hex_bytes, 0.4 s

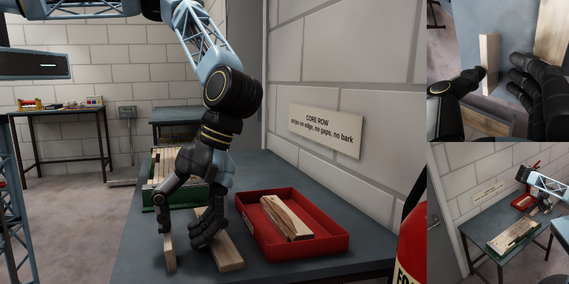R -69 285 499, -37 93 -6, 91 38 16, 38, tips 0 -34 176, 30 27 178, 0 28 178, -30 28 178. Camera 336, -1 22 97, 100 3 0

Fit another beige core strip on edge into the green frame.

7F97227CC4C88067F6C1B80080080080081E80280081C801800812801
